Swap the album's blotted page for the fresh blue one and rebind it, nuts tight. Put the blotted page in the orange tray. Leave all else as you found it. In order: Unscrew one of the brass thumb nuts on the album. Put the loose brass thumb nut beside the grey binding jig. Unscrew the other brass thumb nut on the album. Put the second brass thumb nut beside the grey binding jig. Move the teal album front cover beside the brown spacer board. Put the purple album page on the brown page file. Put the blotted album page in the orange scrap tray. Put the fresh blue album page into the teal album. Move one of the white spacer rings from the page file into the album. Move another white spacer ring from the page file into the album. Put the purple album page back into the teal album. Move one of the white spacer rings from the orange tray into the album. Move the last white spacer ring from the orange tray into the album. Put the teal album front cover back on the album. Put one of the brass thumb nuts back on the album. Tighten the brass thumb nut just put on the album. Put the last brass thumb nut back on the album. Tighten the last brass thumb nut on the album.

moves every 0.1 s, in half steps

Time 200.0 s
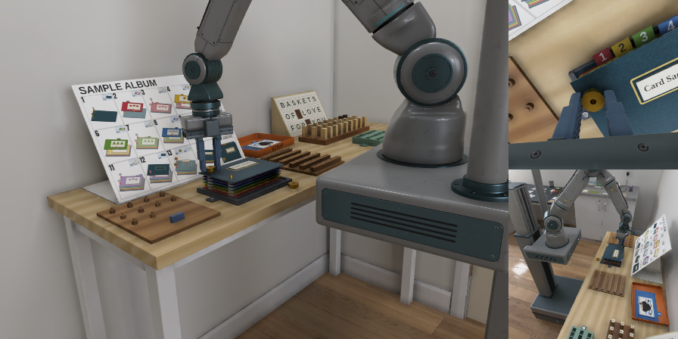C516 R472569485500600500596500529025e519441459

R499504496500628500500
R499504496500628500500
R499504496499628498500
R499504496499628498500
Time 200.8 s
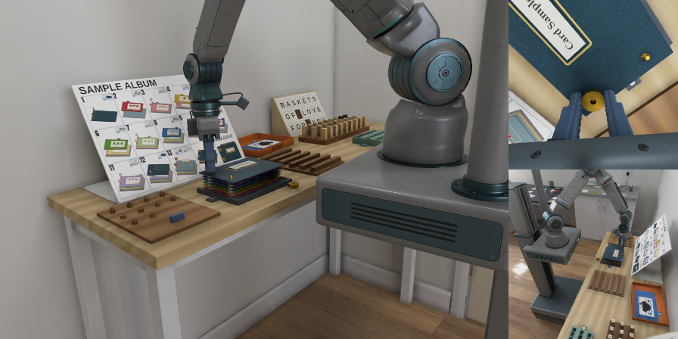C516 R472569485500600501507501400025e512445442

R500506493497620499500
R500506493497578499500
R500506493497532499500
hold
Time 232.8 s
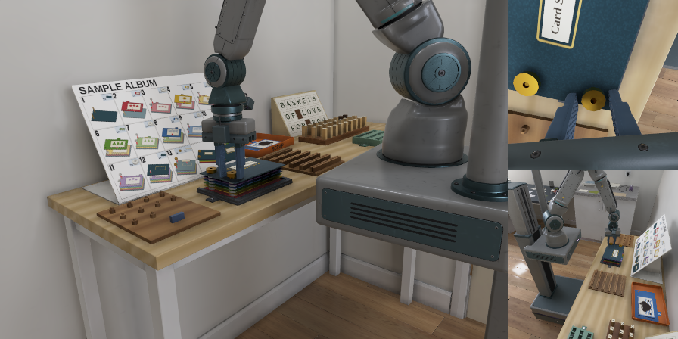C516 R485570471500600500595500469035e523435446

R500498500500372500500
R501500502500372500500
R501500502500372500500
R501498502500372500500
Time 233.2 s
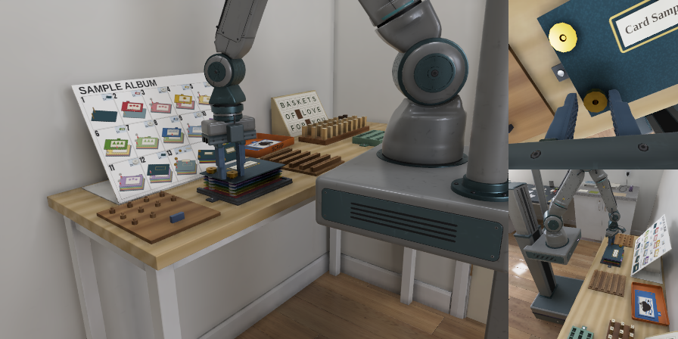C516 R486570471500600500584500555035e526434454

R501498502500374500500
R499498503500374500500
R499500503500372500500
R501500502500372500500
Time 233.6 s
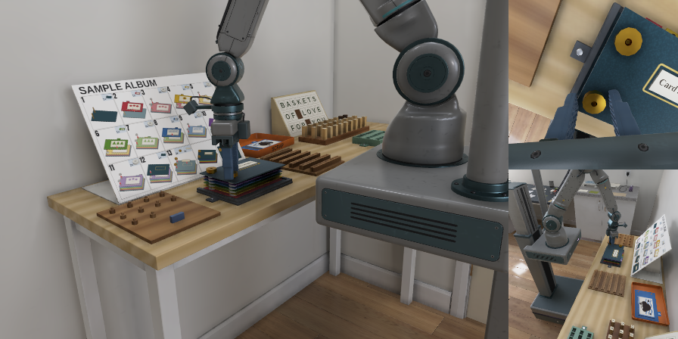C516 R485570471500600500509500600035e529434462

R501500502500372500500
R501498502502372499500
R498498501502372499500
R500500500502374499500
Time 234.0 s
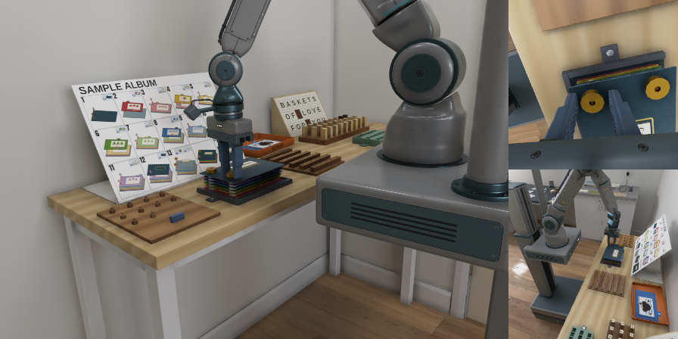C516 R485569471500600500428500569035e531435470

R499500503499374498500
R501498502501372497500
R499498503502372499500e517514552
R500500500500388500465
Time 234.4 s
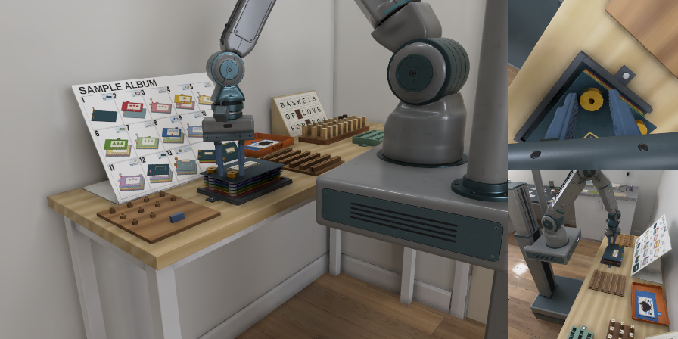C516 R485569471500600501401500488035e534437480

R500500500500472500500
R500500500498564501500
R499500498498618501500
R501500497498630501500
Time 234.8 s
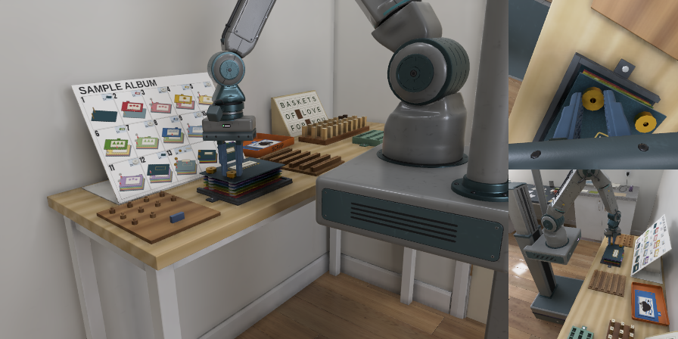C516 R486569471500600500404500528023e534437479

R498500497501630502500
R498502497501630502500
R497502495499630503500
R497502495499630503500
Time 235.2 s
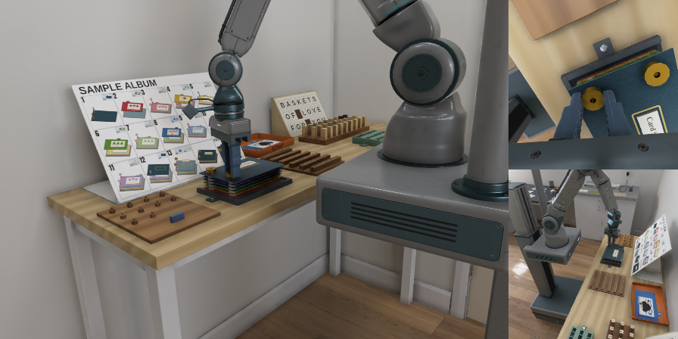C516 R486569471501600500462500593023e531435470

R497502495499630503500
R497502495499630503500
R496502498499630503500
R496502498498630501500
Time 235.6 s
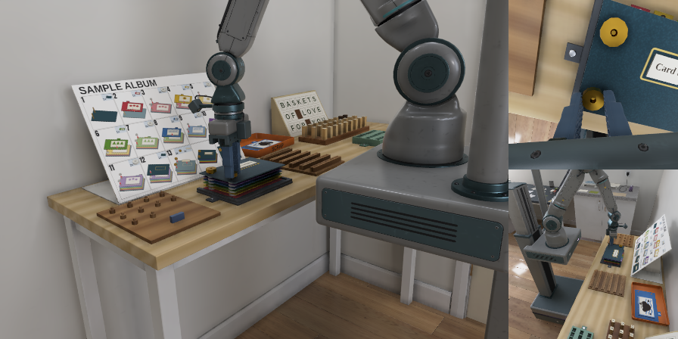C516 R486569471500600500549500587023e529434461

R496502498498630501500
R498502497499630503500
R499502498501630502500
R499502498500630500500
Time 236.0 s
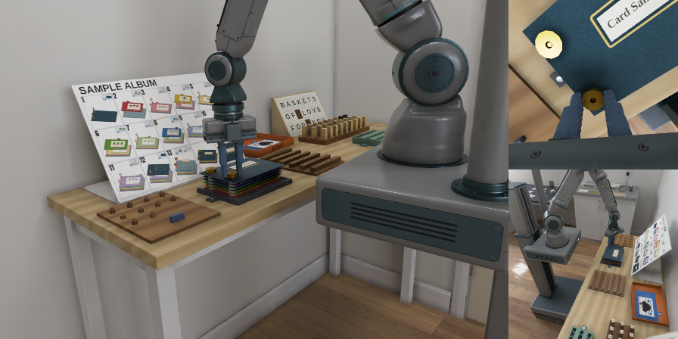C516 R486569471500600501599500516023e526434453

R499504498498630501500
R501504497498630501500
R501504497499630498500
R501504497499630498500
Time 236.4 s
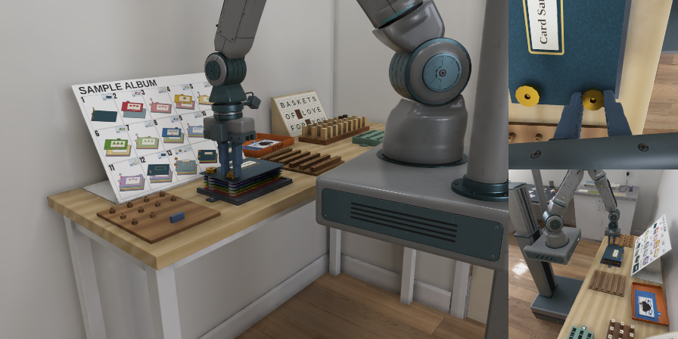C516 R486569472500600500574500433023e524435445

R502504496499630498500
R502504496499630498500
R502506496499630498500
R502506496499620498500
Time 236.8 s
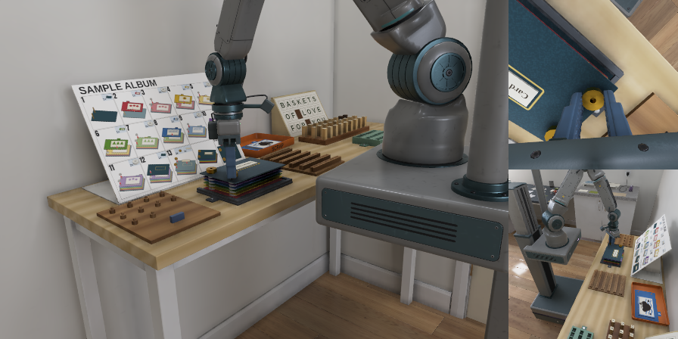C516 R486569472500600501494501400023e521438436

R501506494497580499500
hold
hold
hold
R500500500500500500500
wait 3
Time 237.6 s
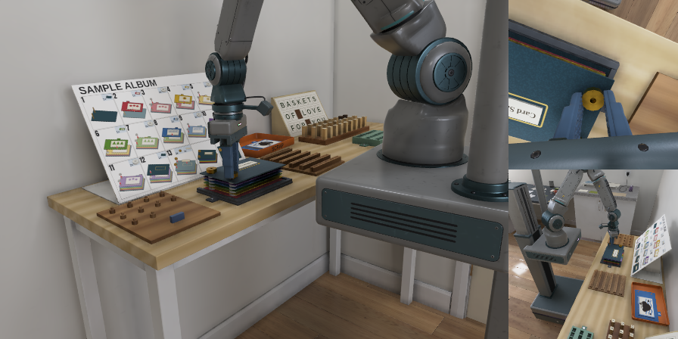C516 R486569472500600501470501404023e520439433

R500500500
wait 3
R501502497499450498512
R501504494500400500500
R501504494498374501500
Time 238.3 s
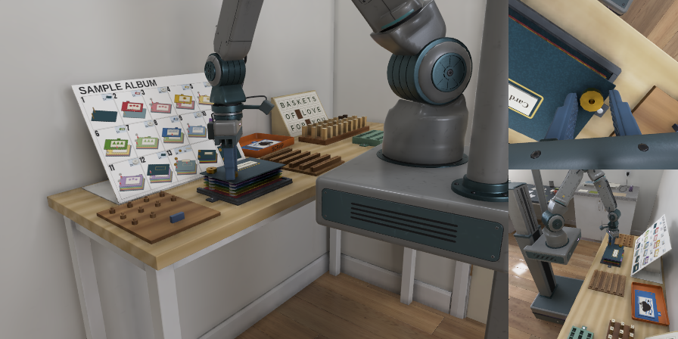C516 R486570472500600500502500400035e520438436

R502500499500372500500
R500498500500372500500
R498498501501372502500
R501500502498372501500
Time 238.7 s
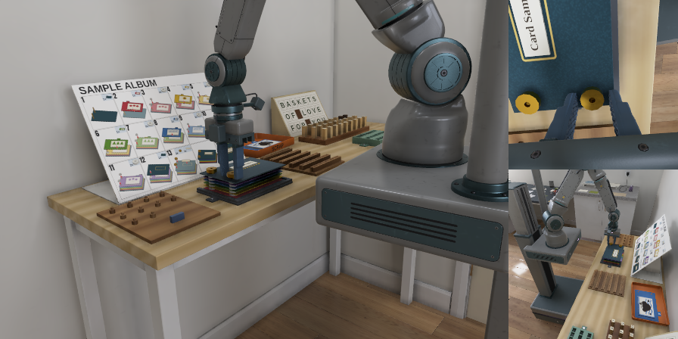C516 R486570471500600500580500439035e523436445

R501500502500372500500
R498498501500372500500
R500498500500374500500
R501500502500374500500
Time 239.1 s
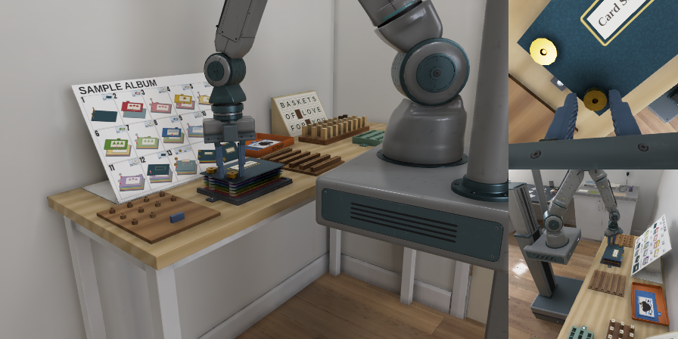C516 R486570471500600500597500524035e526434453

R501500502500372500500
R498500501500372500500
R499498503500372500500
R501500502500372500500
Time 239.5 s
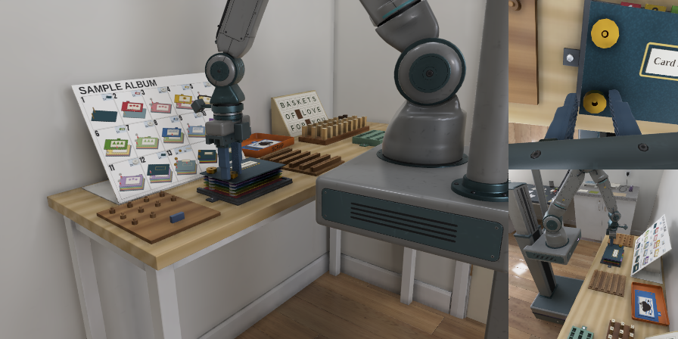C516 R486570471500600500542500591035e528434461

R501500502500372500500
R500500500500374500500
R499500503502374499500
R501500502502372499500e513508547
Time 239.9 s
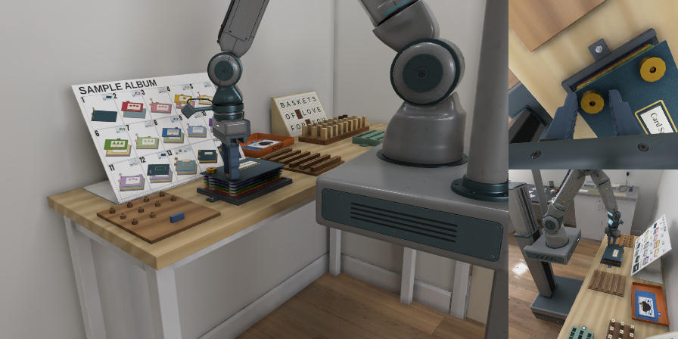C516 R486570471500600500455500589035e531435469

R500500500502372499500
R499498503500374500500
R500498500499374498500
R500500500499372498500
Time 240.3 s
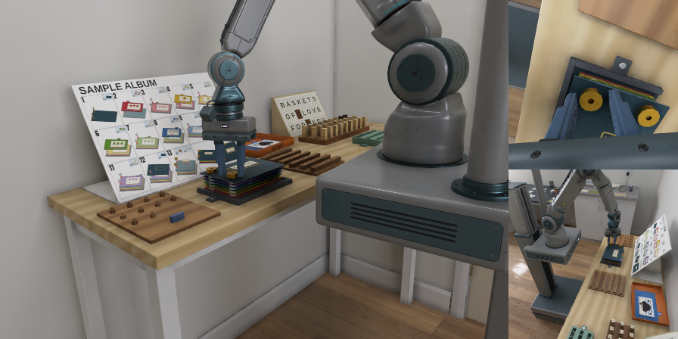C516 R486569471500600500402500521035e534437479

R498500501502388499465
R501500502500472500500
R499500498499564503500
R499500498499616503500
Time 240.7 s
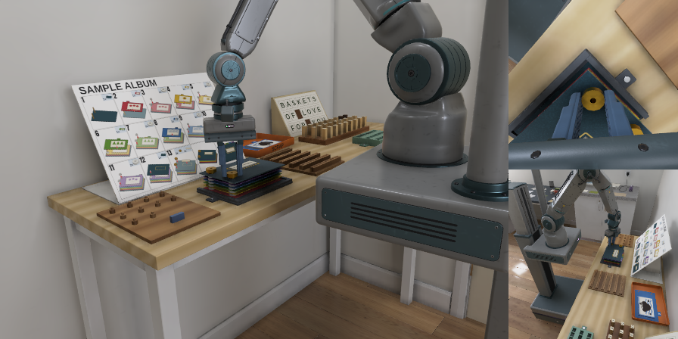C516 R486569471500600500400500496025e534438481

R499500498500628500500
R499500498498630501500
R498500497499630503500
R498500497499630503500
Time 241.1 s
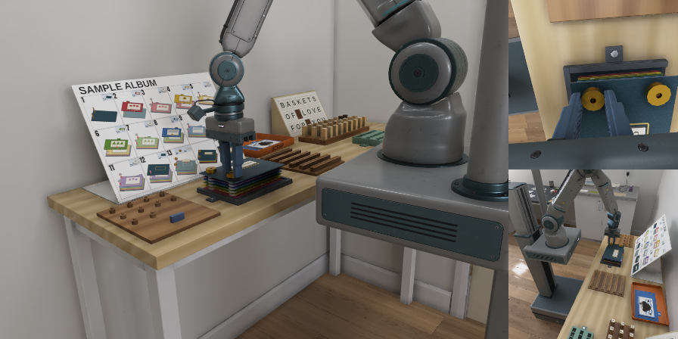C516 R486570471500600500434500575025e532435472

R496502498499630503500
R496502498501630502500
R496502498500628500500
R497502499498628501500
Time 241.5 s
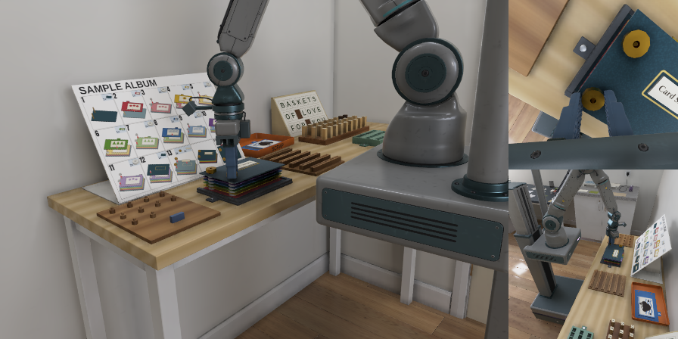C516 R486570471501600500517500598025e529434464

R497502499499630503500
R497502499501630502500
R497502499500630500500
R497502499500630500500
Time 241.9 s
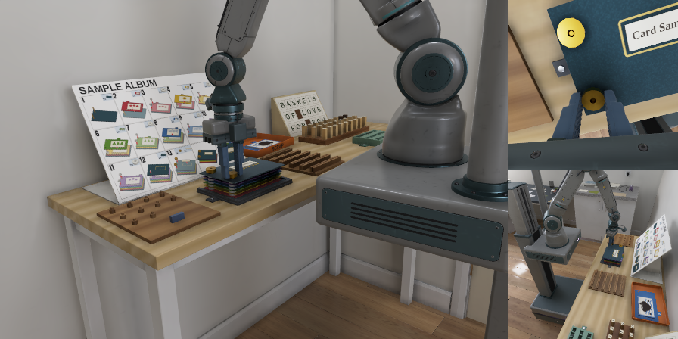C516 R486570472500600500588500548025e527434456

R499502498500630500500
R499502498500630500500
R500504500500628500500
R502504499500628500500
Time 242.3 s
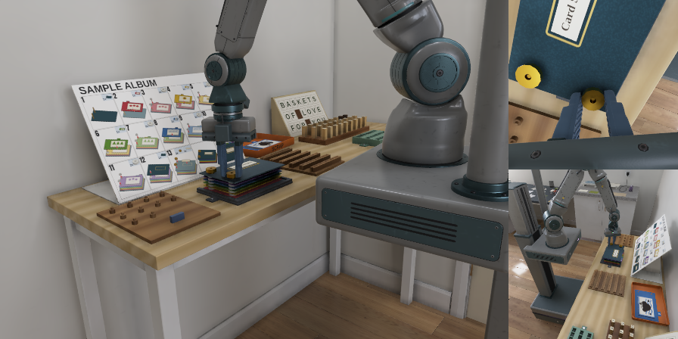C516 R486569472500600500592500461025e524435448

R502504499500628500500
R502504499499628498500
R502504499499628498500
R503504498499628498500
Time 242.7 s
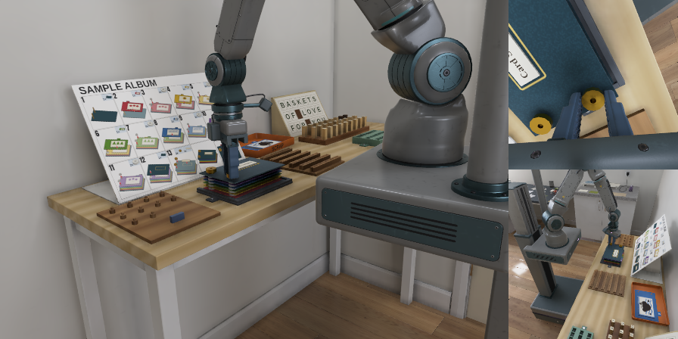C516 R485569472500600501527501404025e521437439

R502506496499620498500
R502504496499580498500
hold
hold
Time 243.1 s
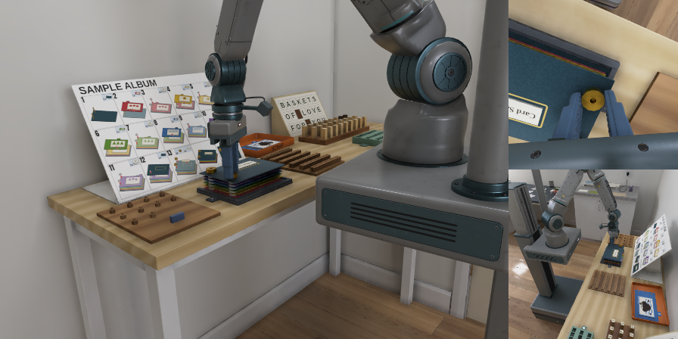C516 R486569472500600501470501405025e520439433

hold
R500500500500500500500
hold
hold
hold
R500500500500500500500
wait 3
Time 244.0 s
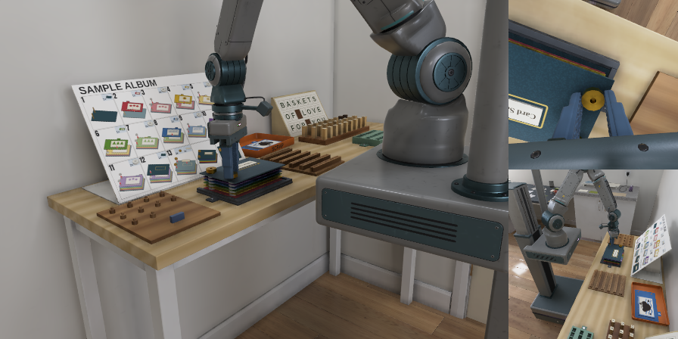C516 R486569472500600501469501405025e519439433

R501502497499448498510
R502504496499398498500
R502504496498372501500
R502500499499372503500
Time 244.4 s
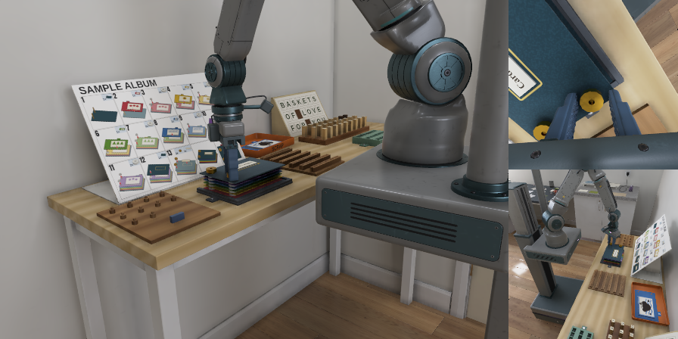C516 R486570472500600500535500406035e521437439

R500498500501372502500
R498498501500372500500
R500500500500372500500
R501500502500372500500
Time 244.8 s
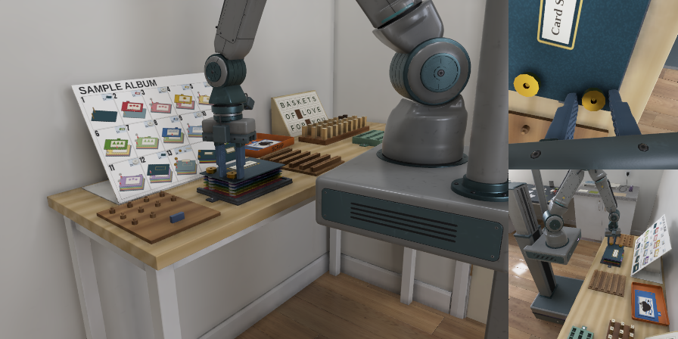C516 R486570472500600500595500469035e524435447

R501498502500372500500
R499498503500374500500
R499500503500374500500
R501500502500372500500
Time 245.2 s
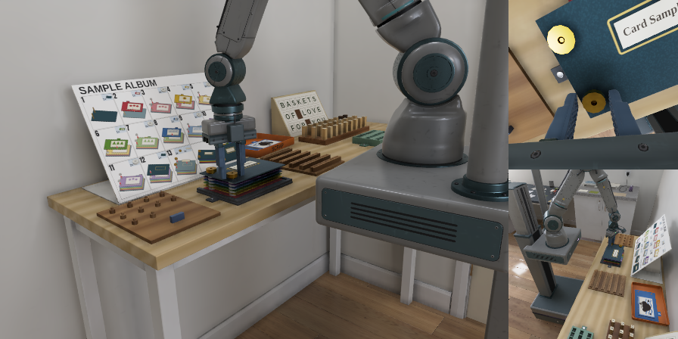C516 R486570472500600500584500555035e526434455

R500500500500372500500
R500498500500372500500
R500500500500372500500
R501500502500372500500
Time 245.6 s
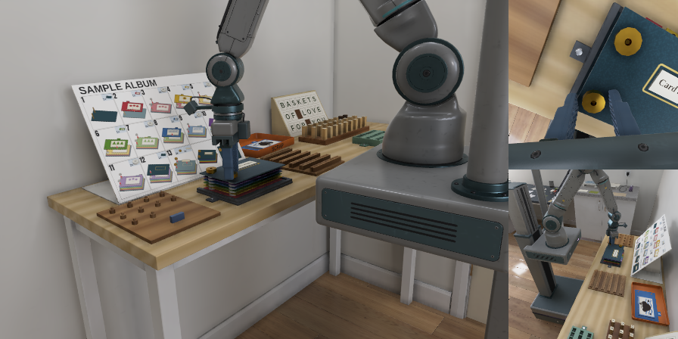C516 R486570471500600500509500600035e529434463

R501500502502374499500
R501500502502374499500
R500500500502372499500e514508549
R500500500500372500500
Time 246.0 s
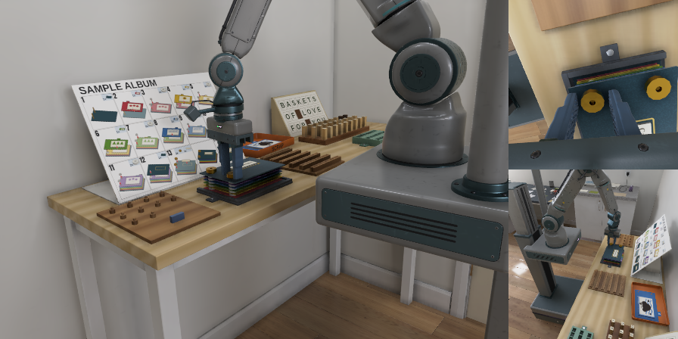C516 R486570471500600501428500569035e531435472

R498498501500372500500
R500498500501374497500
R498500501501374497500
R499500503500390500465
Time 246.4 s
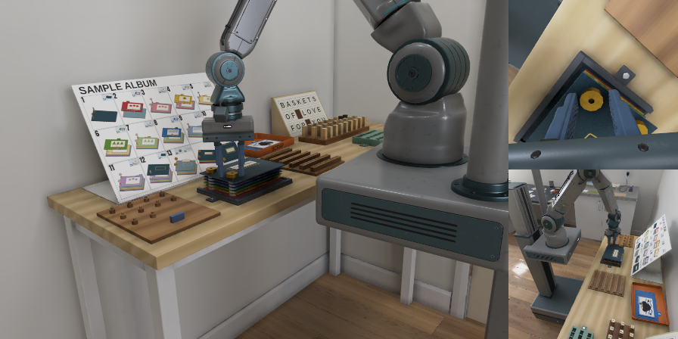C516 R485570471500600500401500488035e534438481

R501500502500470500500
R502500499500562500500
R498500497498618501500
R498500497499630503500
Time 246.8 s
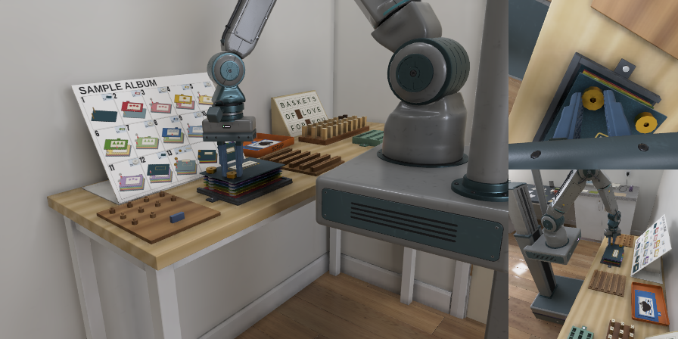C516 R486570472500600500404500528023e534437480

R498500497499630503500
R498500497499630503500
R496500498499630503500
R496500498499630503500
